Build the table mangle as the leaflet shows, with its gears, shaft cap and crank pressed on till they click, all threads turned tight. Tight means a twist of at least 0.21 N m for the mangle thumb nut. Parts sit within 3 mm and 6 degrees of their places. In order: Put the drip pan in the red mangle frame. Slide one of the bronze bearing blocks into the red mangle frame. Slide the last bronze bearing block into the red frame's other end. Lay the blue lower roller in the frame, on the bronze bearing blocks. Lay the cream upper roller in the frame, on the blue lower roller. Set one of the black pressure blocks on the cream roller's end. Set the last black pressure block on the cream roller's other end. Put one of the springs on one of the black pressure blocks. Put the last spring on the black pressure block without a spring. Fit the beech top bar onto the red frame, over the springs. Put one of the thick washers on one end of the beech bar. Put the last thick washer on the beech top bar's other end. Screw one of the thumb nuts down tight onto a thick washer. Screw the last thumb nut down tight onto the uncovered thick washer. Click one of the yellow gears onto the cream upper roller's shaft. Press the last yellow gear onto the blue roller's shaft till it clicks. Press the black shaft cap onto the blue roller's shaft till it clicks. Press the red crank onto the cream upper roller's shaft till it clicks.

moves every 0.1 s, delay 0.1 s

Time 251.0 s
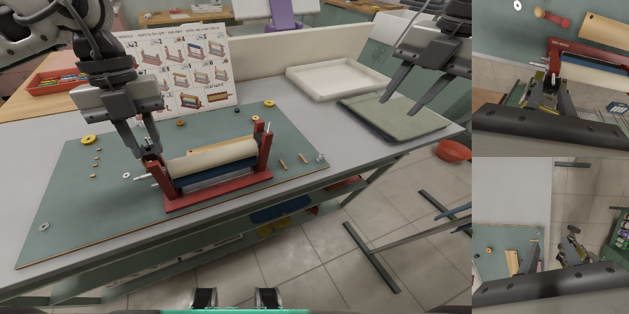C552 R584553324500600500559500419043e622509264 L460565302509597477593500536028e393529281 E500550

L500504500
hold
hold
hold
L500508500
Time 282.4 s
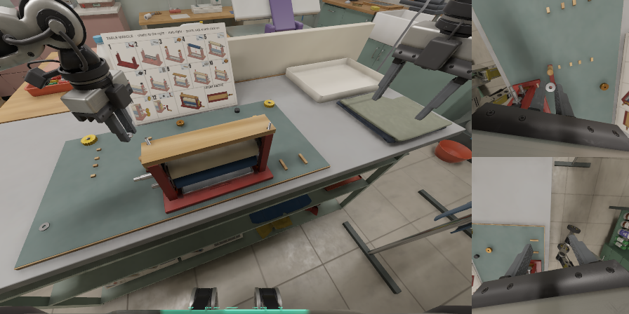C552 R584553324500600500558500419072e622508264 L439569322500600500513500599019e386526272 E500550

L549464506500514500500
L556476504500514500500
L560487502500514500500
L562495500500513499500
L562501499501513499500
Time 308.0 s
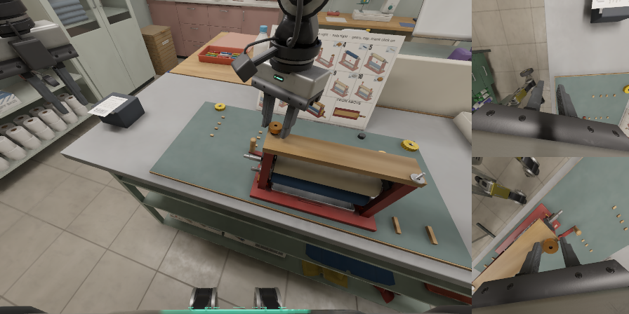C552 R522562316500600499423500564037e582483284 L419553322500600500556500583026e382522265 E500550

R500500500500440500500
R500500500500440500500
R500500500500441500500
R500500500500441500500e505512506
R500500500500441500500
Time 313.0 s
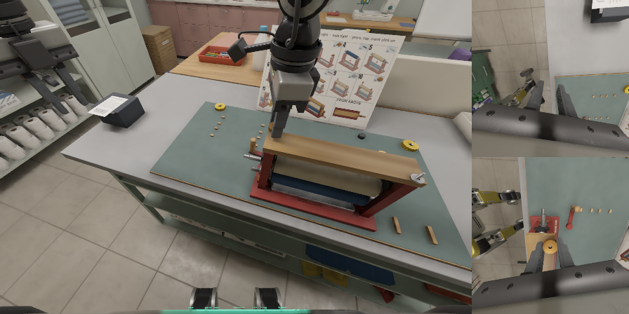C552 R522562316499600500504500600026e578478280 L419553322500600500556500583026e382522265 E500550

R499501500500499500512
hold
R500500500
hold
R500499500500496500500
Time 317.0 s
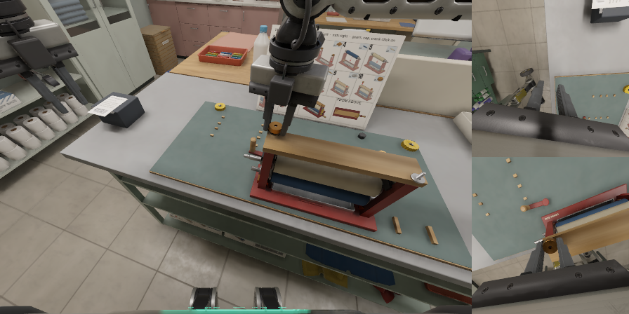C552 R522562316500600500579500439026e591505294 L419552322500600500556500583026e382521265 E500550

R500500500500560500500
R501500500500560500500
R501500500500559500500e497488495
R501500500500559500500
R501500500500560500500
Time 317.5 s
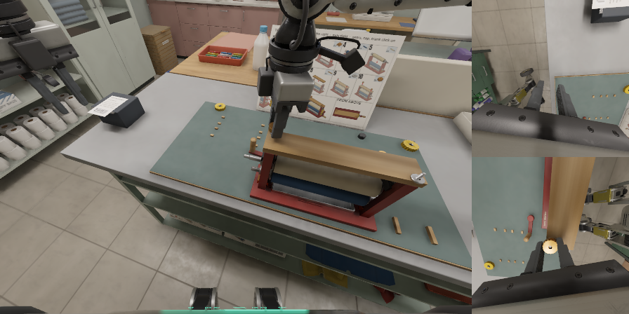C552 R522562316500600500481500402026e589499291 L419552322500600500556500583026e382521265 E500550

R501501500500559500500e496487495
R501501500500559500500
R500501499500559500500
R500501499500560500500
R500501499500559500500e493485493
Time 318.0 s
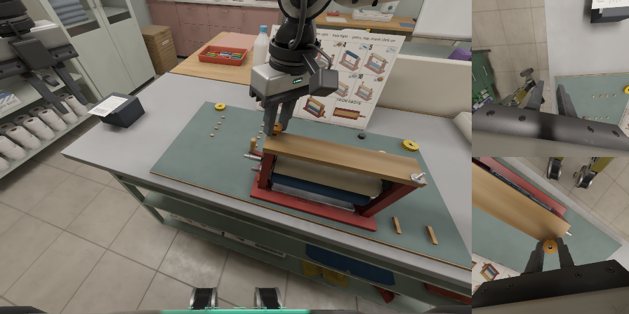C552 R522562316500600500403500474026e587493289 L419552322500600500556500583026e382521265 E500550

R500501499500559500500
R500501499499559500500
R500501499499559500500
R500501499500559500500e489483491
R500501499500560500500
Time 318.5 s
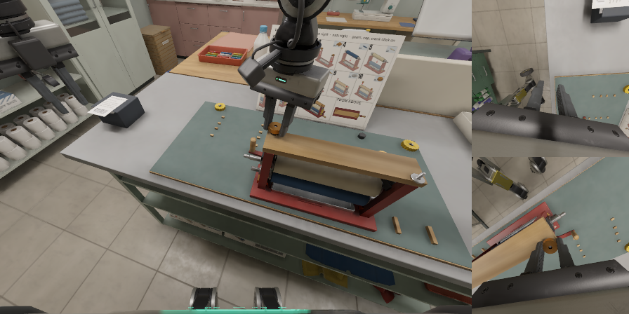C552 R522562316499600500426500567026e584486285 L419552322500600500556500583026e382521265 E500550

R500501499500560500500
R500501500500555500500
R500501500500534500500
R500501500500512500500
hold
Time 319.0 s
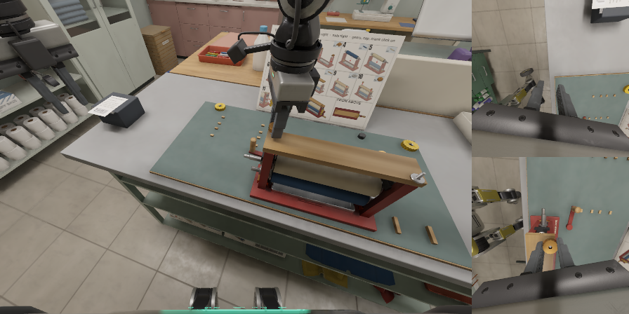C551 R522562316499600500503500600026e578478281 L419552322500600500556500583026e382522265 E500550

hold
R500501500500500500512
hold
R499500500500495500500
R499499500500475500500
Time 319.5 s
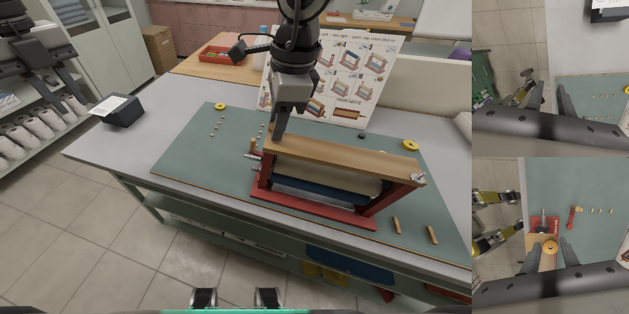C552 R522563316499600500503500600038e578478280 L419552322500600500556500583026e382521265 E500550

R500499500500453500500
R501500500500442500500
R500500501500441500500e510515509
R500500501500441500500
R500500500500441500500
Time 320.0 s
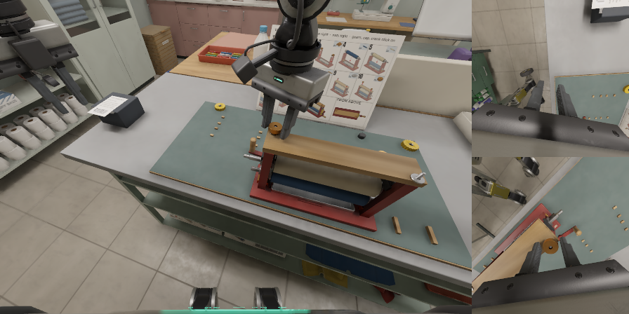C552 R522562316500600499416500555038e584486286 L419552322500600500556500583026e382521265 E500550

R500500500500441500500
R500500500500441500500e506513507
R500501500500441500500
R500501500500440500500
R500500500500440500500e505512505
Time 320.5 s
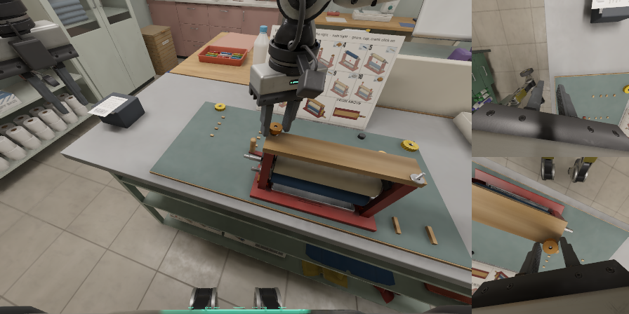C551 R522563316501600499409500459038e587493289 L419553322500600500556500583026e382522265 E500550

R500500500500441500500
R500500500500441500500
R500500500500441500500
R500500500500441500500e503510503
R500500500500441500500
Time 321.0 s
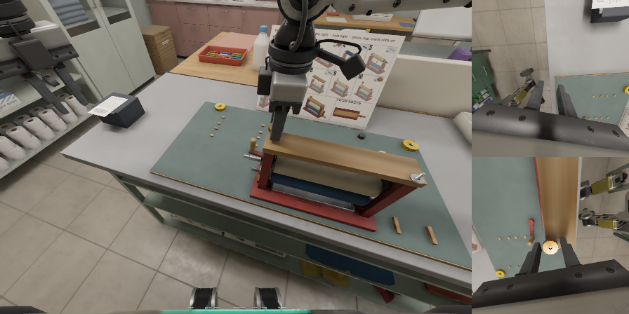C552 R522562316501600500496500400038e589500292 L419553322500600500556500583026e382522265 E500550

R500500500500441500500
R500500500499441500500e502509503
R500500500500441500500
R499500500500440500500
R500501500500440500500e501509503
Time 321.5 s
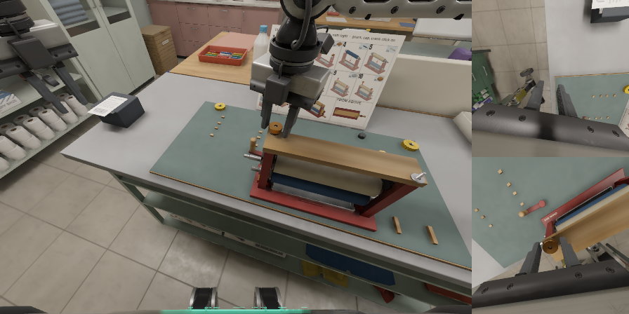C552 R522562316500600501593500462038e591507294 L419552322500600500556500583026e382521265 E500550

R500501500500441500500
R500500500500441500500
R500500500500441500500
R500500500500441500500e500506502
R500500500500449499484
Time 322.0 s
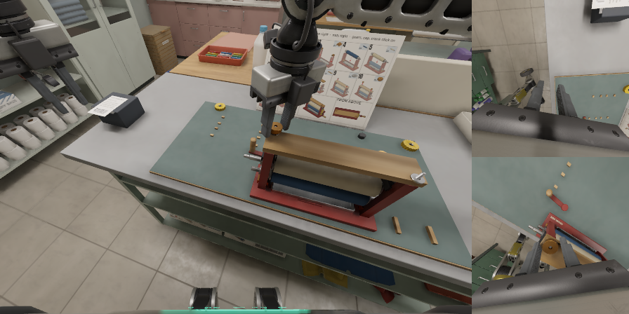C552 R522562316499600500582501557038e592511295 L419552322500600500556500583026e382521265 E500550

R500500500500490499500
R500500500500534500500
R500500500500555500500
R500500500500559500494e499489497
R500500500500560500500
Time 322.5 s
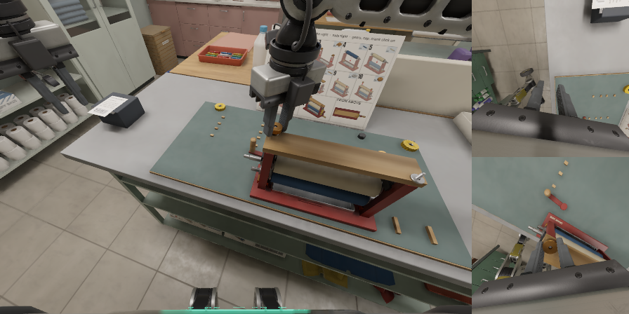C552 R522562316500600500594500534026e591511295 L419553322500600500556500583026e382522265 E500550

R500500500500560500500
R500500500500559500500e499491497
R500500500500559500500
R500500500500559500500
R500500500500559500500e497488496
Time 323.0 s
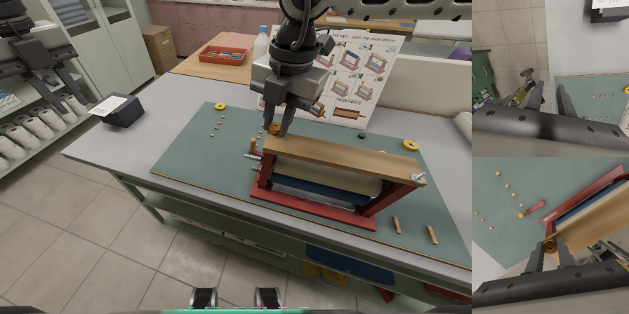C552 R522562316500600500572500431025e591506294 L419552322500600500556500583026e382522265 E500550

R500500500500560500500
R500500500500560500500
R500500500500559500500e497488496
R500500500500559500500
R500500500500559500500
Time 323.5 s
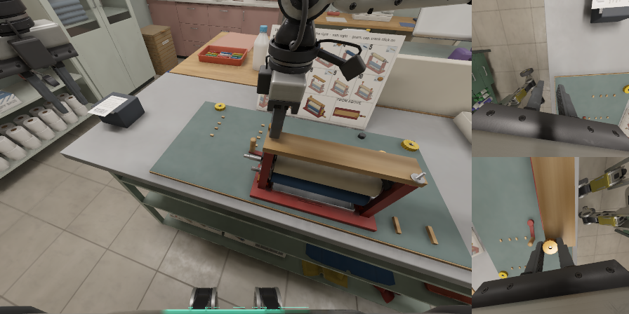C552 R522562316500600500460500409025e589498291 L419552322500600500556500583026e382521265 E500550

R500500500500559500500e495487495
R500500500500560500500
R500501500500560500500
R500501499500559500500e494486494
R500501499500559500500
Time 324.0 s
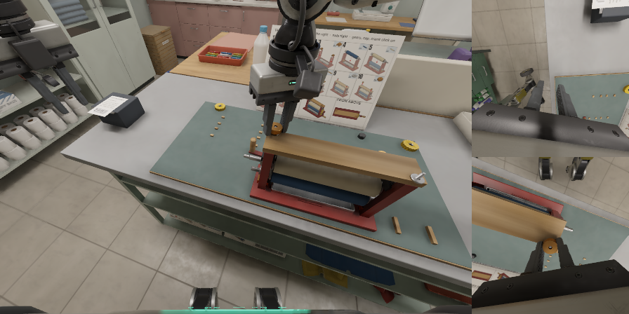C552 R522563316500600500400500496025e586491288 L419553322500600500556500583026e382522265 E500550

R500501499499559500500
R500501500499559500500e491485492
R500501500500559500500
R500501500500560500500
R500501500500560500500
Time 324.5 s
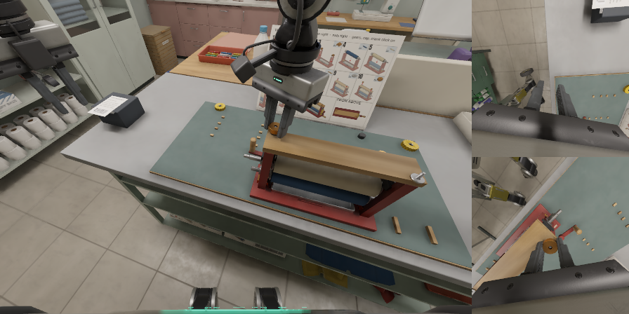C551 R522562316499600500442500582025e583485285 L419552322500600500556500583026e382522265 E500550

R500501500500555500512
R500501500500534500500
R500500500500512500500
R500499500500502500500
R500499500500496500500
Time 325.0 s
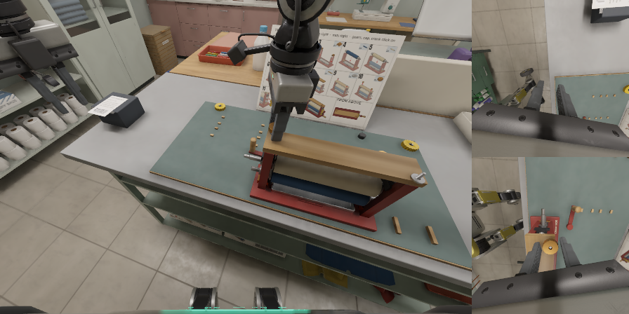C552 R522563316499600500503500600037e579479281 L419552322500600500556500583026e382521265 E500550

R499500500500475500500
R500501500500453500500
R501500500500443500500
R500500500500442500500e509514508
R500500500500442500500
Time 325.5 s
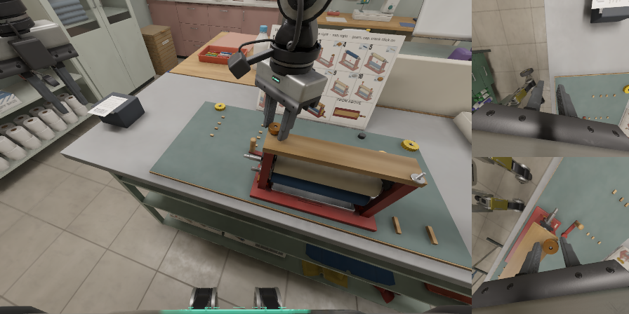C552 R522563316499600499431500572037e583485285 L419552322500600500556500583026e382521265 E500550

R500500500500441500500
R500500501500441500500
R500500500500442500500e505512506
R500500500500442500500
R500500500500441500500
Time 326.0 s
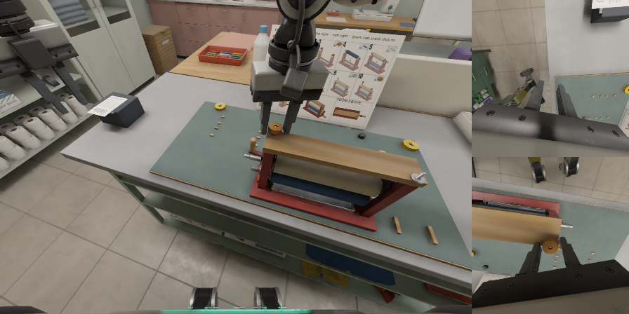C552 R522562316500600499402500482037e586492288 L419552322500600500556500583026e382521265 E500550

R500501500500441500500
R500501500500442500500e503511505
R500500500500442500500
R500500500500441500500
R500500500500441500500e504510503
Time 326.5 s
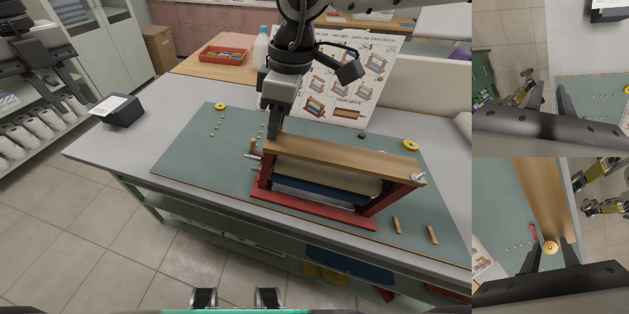C551 R522563316501600500471500404037e589499291 L419552322500600500556500583026e382521265 E500550

R500500500500442500500 L500500500
R500500500500442500500
R500500500499441500500e503510503
R500500500499441500500
R500500500500442500500
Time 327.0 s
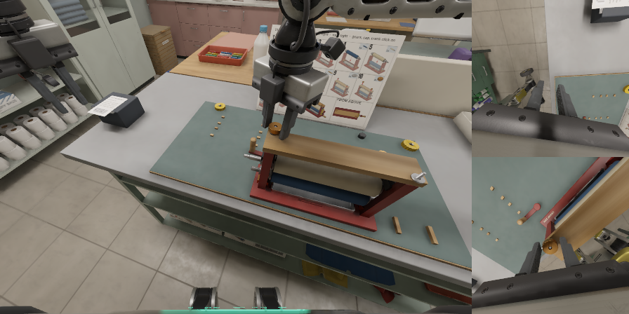C552 R522562316500600500572500431037e590505293 L419552322500600500556500583026e382521265 E500550

R500501500500442500500e503508502
R500500500500441500500
R499500500500441500500
R500501500500446500500
R500500500500466500500
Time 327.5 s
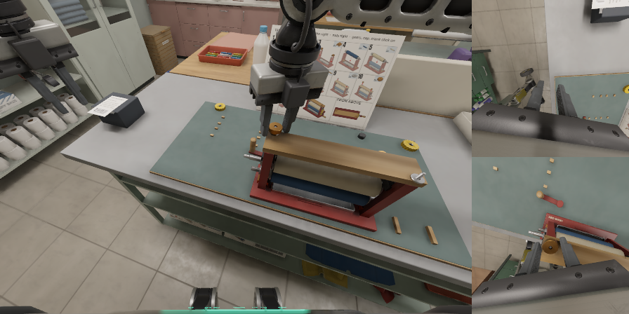C552 R522563316500600501595500532037e591510295 L419552322500600500556500583026e382521265 E500550

R500500500500487500500
R500500500
hold
R500500500500505500463
R500500500500524500500e499493498
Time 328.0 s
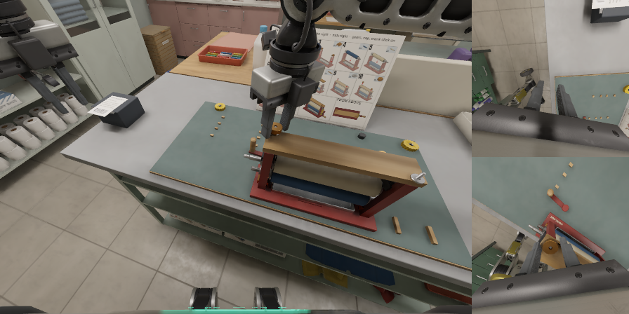C552 R522563316499600500586500550035e591512295 L419552322500600500556500583026e382521265 E500550

R500500500500545500500
R500500500500555500500
R500500500500557500500e498490498
R500500500500558500500
R500500500500558500500
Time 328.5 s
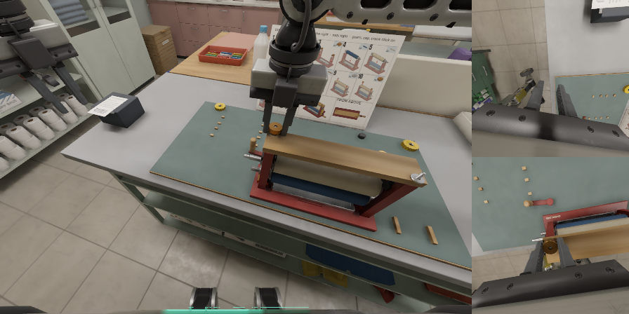C552 R522563316500600501594500466027e591508294 L419552322500600500556500583026e382522265 E500550

R500500500500557500500e498490497
R500500500500557500500
R500500500500557500500
R500500500500557500500e497489496
R500500500500557500500
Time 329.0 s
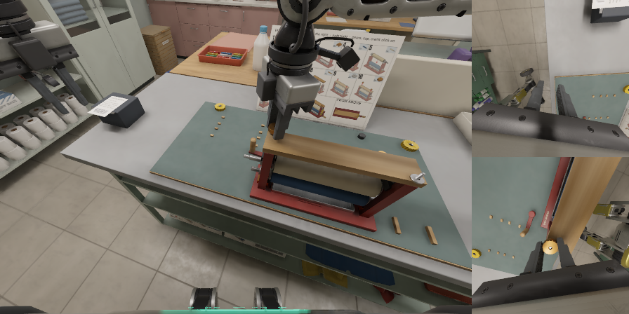C552 R522563316501600500515500401027e590503293 L419553322500600500556500583026e382522265 E500550

R500500500500558500500
R500500500500558500500e496487495
R500500500500557500500
R500500500500557500500
R500500500500557500500
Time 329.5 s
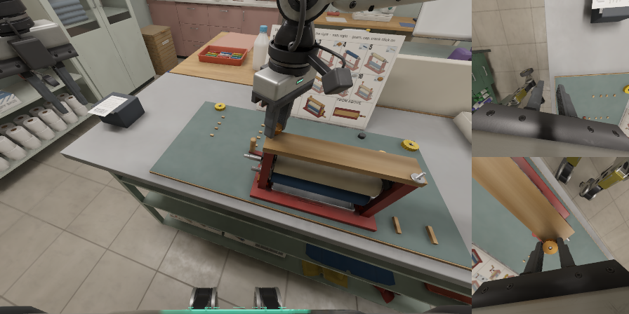C552 R522563316501600500420500440027e588496290 L419552322500600500556500583026e382521265 E500550

R500500500500557500500e495486494
R500500500500556500500
R500500500500547500500
R500500500500537500500
R500500500500531500500
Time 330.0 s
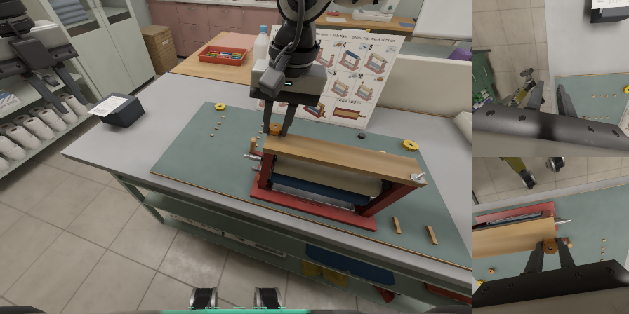C552 R522563316500600499407500536026e585490287 L419552322500600500556500583026e382522265 E500550

R500500499500528500500
R500500500500518500500
hold
R500500500500503500500
hold
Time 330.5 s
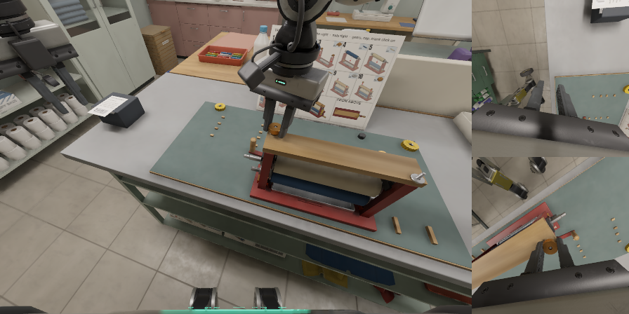C552 R522563316500600500419500559025e585488286 L419552322500600500556500583026e382522265 E500550

hold
R500500500500501500517
hold
hold
hold
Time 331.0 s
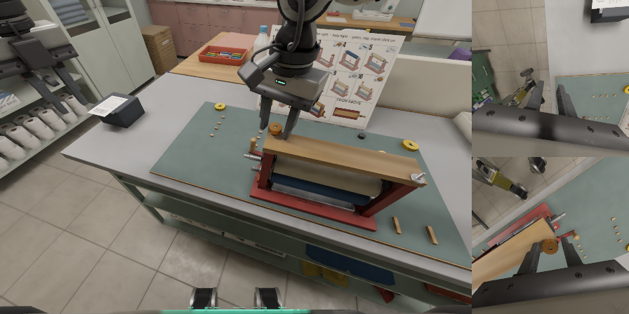C552 R522563316499600500419500559042e585488286 L419552322500600500556500583026e382522265 E500550

R501498501
R505490503e502495495
R512483507500501500516
R528491516
R543505525
R551515528
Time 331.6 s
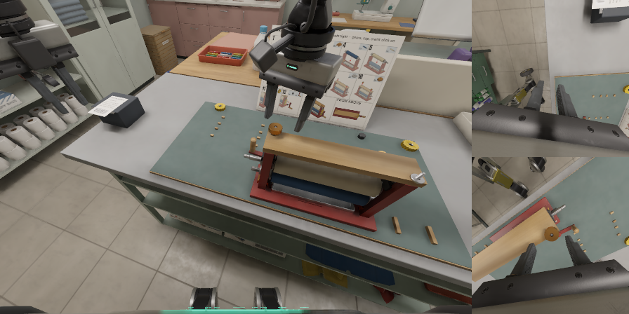C551 R528558320500600500420500560058e589487284 L419552322500600500556500583026e382522265 E500550

R552517525500497499500
R547516519500485499500
R542516514500472500500
R537515511501465500500e519516493
R533513508501463500500e516514493
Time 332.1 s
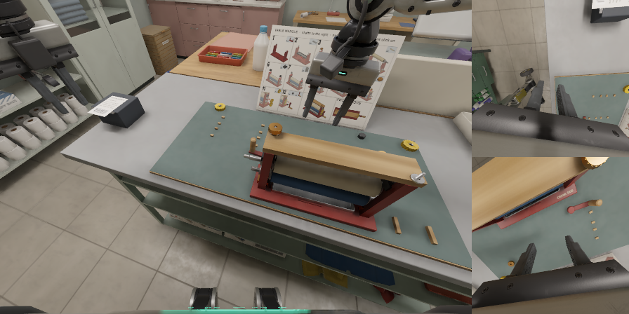C552 R554567332500600499409500542058e603498281 L419552322500600500556500583026e382522265 E500550

R530512506500462500500e515514493
R528512505500462500500e513514494
R527512504501463500500e512513494
R526512503501463500500e511512494
R525511503500463500500
